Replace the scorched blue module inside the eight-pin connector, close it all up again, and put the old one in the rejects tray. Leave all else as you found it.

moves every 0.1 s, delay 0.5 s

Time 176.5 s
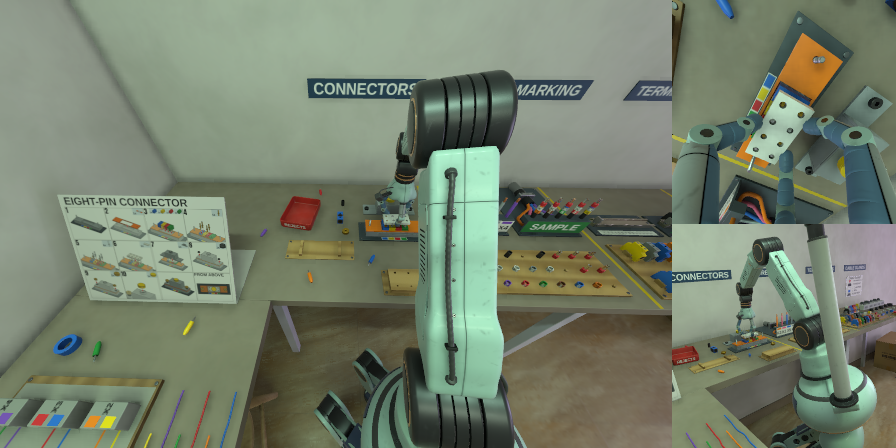C546 R551636391501600499502501600049t500465647i525518645m475518645e535530318 E455545

R500501500t500506499i498496499m503496499
R500500500t500499500i500500501m500500501
Rt500498500i502501500m498501500
Rt500496500i504502500m496502500
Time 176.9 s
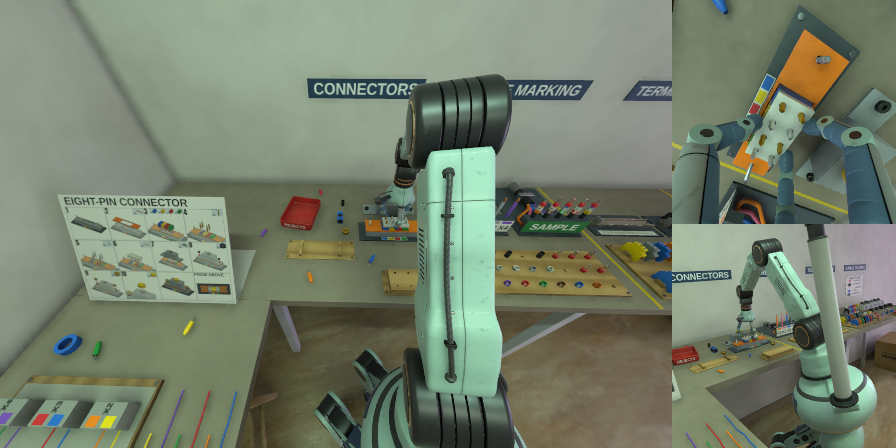C546 R551639391501600499502501600048t500465647i525518645m475518645e535531320 E455545

Rt500491500i510504500m490504500
Ri512504501m488504501
Rt500496500i509502501m491502501
hold
R500498500
R500490500
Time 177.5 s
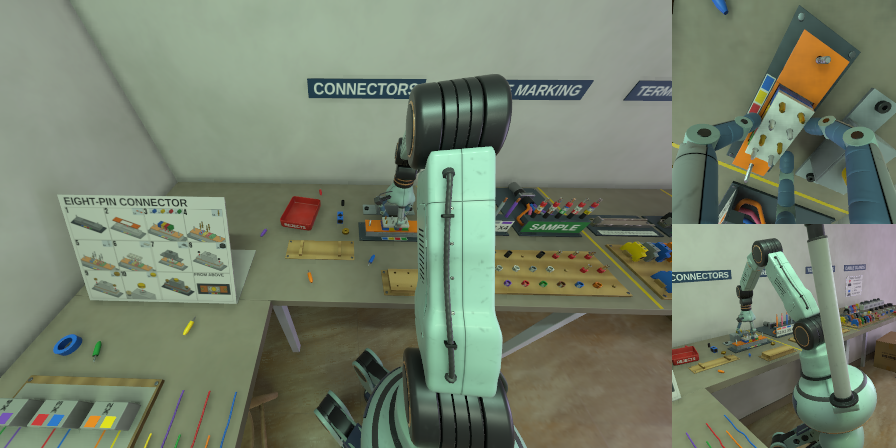C546 R551639391501600499502501600055t500461647i527520645m473520646e535531320 E455545

R500481502
R501475513
R501476526t500495500i506503500m494503500
R501485540500500501500t500489500i511506500m489505500
